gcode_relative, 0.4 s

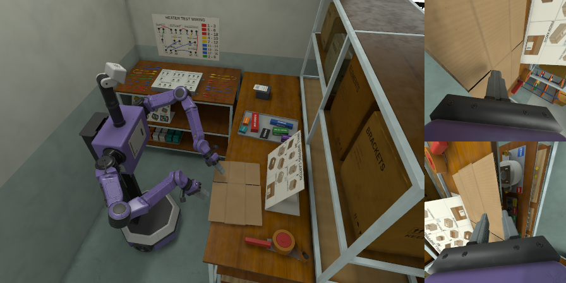R 556 -201 68, 70 4 -71, -71 -4 -70, 30. L 631 -20 70, 67 -34 -66, 58 -30 76, 0. Base. Camera 722 -923 1276, -11 68 -72, 99 15 -1

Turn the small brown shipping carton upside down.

T1 G91 G1 X19.2 Y3.3 Z-35.4
T2 G91 G1 X9.7 Y-0.9 Z-38.7
